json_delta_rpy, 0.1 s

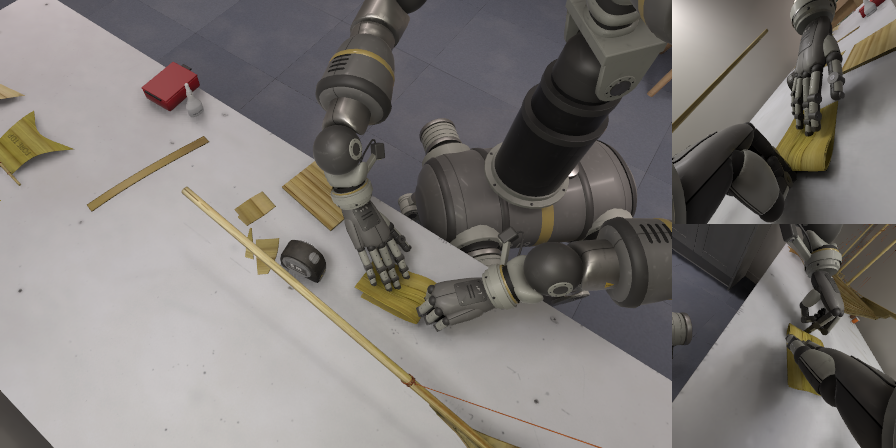R 459 224 749, 2 -1 -100, -44 90 -1, 23, tips 47 87 62, 22 120 81, 3 124 91, -14 121 82, -33 103 71. L 390 352 760, 29 0 -96, -96 -2 -29, 0, tips 18 -37 67, 15 -37 104, 5 -36 62, -8 -33 55, -18 -32 50. Camera 578 566 1466, -8 -48 -87, -99 14 1

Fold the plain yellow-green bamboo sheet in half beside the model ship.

{"right": {"middle": {"middle_x": 0.8, "middle_y": 1.9, "middle_z": -1.8}}, "left": {"index": {"index_x": 0.0, "index_y": -1.0, "index_z": 0.0}}}
